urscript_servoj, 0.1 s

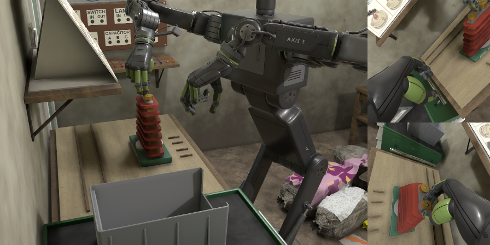R joints 112 46 -102 116 86 -56 34, 456 -91 220, 0 -1 -100, 76 65 -1, 18, tips 16 32 124, 24 65 125, 6 64 125, -10 41 58, -21 40 53. L joints 113 63 -98 111 96 -62 15, 475 217 254, 0 0 -100, -82 58 0, 35, tips 15 -22 125, 24 -72 125, 6 -72 125, -10 -40 66, -21 -39 60. Torso joints 465. Base. Camera 1093 955 630, -55 -73 -40, -80 61 -1
servoj([1.9539, 0.8052, -1.7790, 2.0298, 1.4937, -0.9699, 0.5902]) # right
rq_move(208) # right
set_thumb([0.016, 0.032, 0.124]) # right
set_index([0.024, 0.065, 0.125]) # right
set_middle([0.006, 0.064, 0.125]) # right
set_ring([-0.010, 0.041, 0.058]) # right
set_little([-0.021, 0.040, 0.053]) # right
servoj([1.9783, 1.0947, -1.7146, 1.9373, 1.6669, -1.0836, 0.2631]) # left
rq_move(163) # left
set_thumb([0.015, -0.022, 0.125]) # left
set_index([0.024, -0.072, 0.125]) # left
set_middle([0.006, -0.072, 0.125]) # left
set_ring([-0.010, -0.040, 0.066]) # left
set_little([-0.021, -0.039, 0.060]) # left
set_torso([0.465])
set_base([0.000, 0.000, 0.0000])

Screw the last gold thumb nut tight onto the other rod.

servoj([2.0356, 0.7209, -1.8459, 2.0982, 1.2993, -1.1248, 1.1505]) # right
rq_move(247) # right
set_thumb([0.017, 0.050, 0.118]) # right
set_index([0.022, 0.053, 0.122]) # right
set_middle([0.006, 0.056, 0.121]) # right
set_little([-0.021, 0.041, 0.051]) # right
servoj([1.9777, 1.0928, -1.7148, 1.9352, 1.6671, -1.0835, 0.2626]) # left
set_index([0.024, -0.071, 0.125]) # left
set_ring([-0.010, -0.041, 0.065]) # left
set_little([-0.022, -0.040, 0.059]) # left
set_base([0.000, 0.000, -0.0001])
